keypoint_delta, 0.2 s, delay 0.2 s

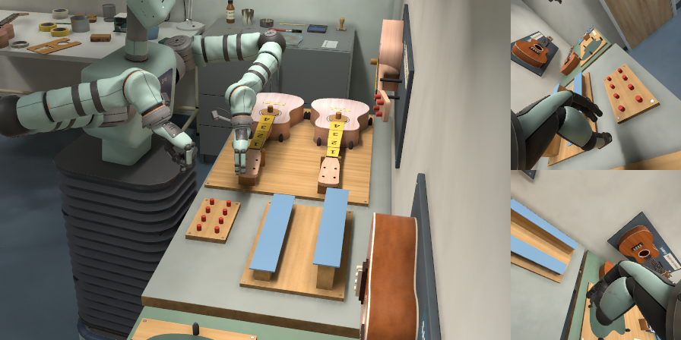R -154 647 1158, 0 100 0, 84 0 -54, 0, tips 17 37 67, 15 39 104, 5 37 62. L -34 835 1506, 0 100 1, -11 -1 99, 30, tips 13 -18 104, 20 -61 106, 5 -61 106. Base. Camera 934, 1 49 87, 100 -2 0

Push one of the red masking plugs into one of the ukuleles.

R500500500t500500500i500502501m500500500 L472540443507500502494499493t499500500i500500500m501500499 B500500500
